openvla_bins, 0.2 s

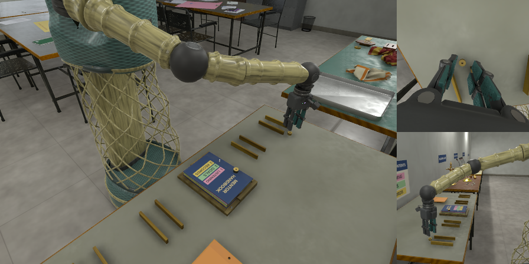R 415 -38 1019, 1 80 60, -95 19 -23, 34. Base. Camera 653, 0 -79 -61

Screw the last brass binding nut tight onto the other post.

128 128 128 128 65 79 78 128 128 128
